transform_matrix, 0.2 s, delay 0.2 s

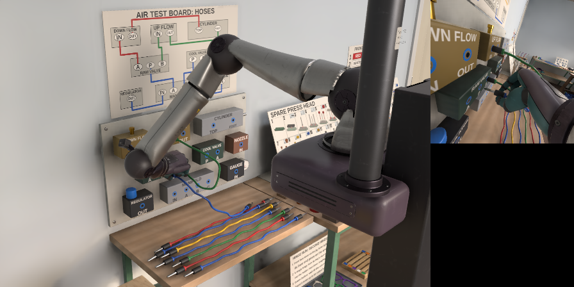R 596 87 1049, 44 -36 -82, 1 -91 41, 1, tips 16 35 124, 16 58 125, 7 45 63, -10 43 56, -22 42 51. Base. Camera -405 790 1604, 71 -61 -35, -66 -75 0
matrix: 0.897 0.006 0.441 0.596 0.185 -0.913 -0.363 0.087 0.401 0.407 -0.821 1.049; gripper: 0.001; thumb: 0.016 0.035 0.124; index: 0.016 0.058 0.125; middle: 0.007 0.045 0.063; ring: -0.010 0.043 0.056; little: -0.022 0.042 0.051
base: 0.000 0.000 0.000

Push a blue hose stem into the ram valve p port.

matrix: 0.873 0.019 0.488 0.614 0.215 -0.912 -0.349 0.087 0.439 0.410 -0.800 1.045; gripper: 0.000; thumb: 0.018 0.053 0.117; index: 0.019 0.041 0.118; ring: -0.010 0.044 0.055; little: -0.021 0.041 0.052
